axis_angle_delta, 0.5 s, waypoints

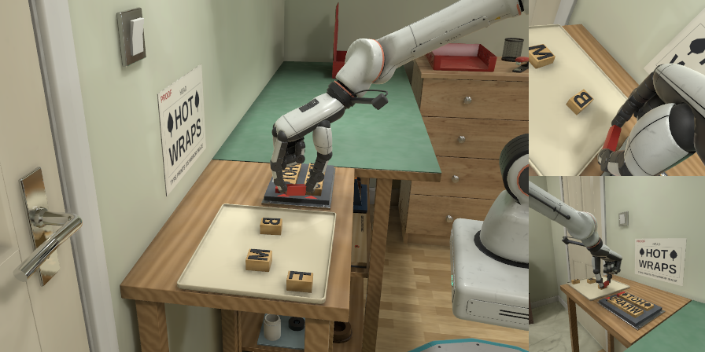R 518 86 873, 6 5 -100, 89 45 8, 21, tips 22 38 177, 21 95 178, 9 64 89, -15 61 79, -31 60 72. Base. Camera 286 1058 1320, 27 -88 -39, -96 -29 -1

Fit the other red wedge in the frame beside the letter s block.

position: -1.9 -7.5 -0.9; rotation: -0.03 -0.06 -1.00 21.1; gripper: 0.6; thumb: 0.1 0.8 -0.2; index: 0.1 -0.8 -0.2; middle: 0.0 -0.1 0.0; ring: 0.0 0.1 0.0; little: 0.1 0.0 0.0
